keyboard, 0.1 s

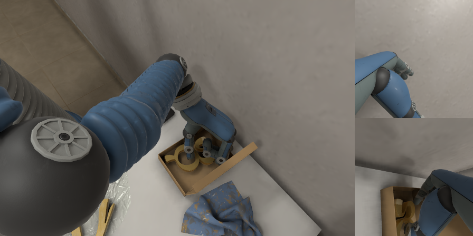R 125 712 230, -9 86 -49, 98 0 -18, 41, tips 26 29 197, 26 121 199, 11 70 119, -18 65 106. L -201 103 667, 90 -17 -40, -38 17 -91, 154, tips 26 17 196, 37 -167 198, 7 -168 200, -22 -169 194. Camera 752, 4 89 46, 100 -5 0

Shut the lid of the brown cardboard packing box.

R> a3 r16 s1 l1
